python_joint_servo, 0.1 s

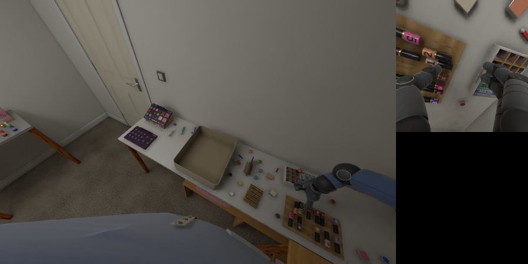R joints 61 69 -97 111 -59 -32 118, 559 -511 80, 12 -14 -98, 98 14 10, 91, tips 0 -58 177, 15 56 178, -15 56 179. Torso joints 935. Base. Camera 129 16 968, 61 22 -76, 33 -95 -1
arm.servo_j([1.059, 1.211, -1.694, 1.930, -1.034, -0.557, 2.057])
arm.gripper.move(0.091)
arm.move_thumb(0.000, -0.058, 0.177)
arm.move_index(0.015, 0.056, 0.178)
arm.move_middle(-0.015, 0.056, 0.179)
torso.move(0.935)
base.move(0.000, 0.000, 0.000)

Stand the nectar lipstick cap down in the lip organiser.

arm.servo_j([1.012, 1.250, -1.668, 1.931, -1.017, -0.433, 2.239])
arm.gripper.move(0.092)
arm.move_index(0.015, 0.057, 0.178)
